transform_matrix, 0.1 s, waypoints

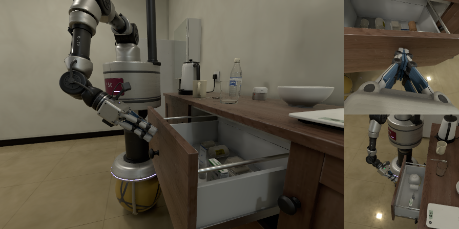R 378 401 161, -40 71 -58, 87 49 0, 0. Camera 752 692 321, -86 -47 -21, -48 88 -1
matrix: -0.287 0.872 -0.397 0.378 0.509 0.489 0.708 0.401 0.812 0.001 -0.584 0.161; gripper: 0.000

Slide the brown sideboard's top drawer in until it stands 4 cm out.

matrix: -0.285 0.869 -0.405 0.352 0.505 0.495 0.707 0.427 0.815 -0.003 -0.579 0.161
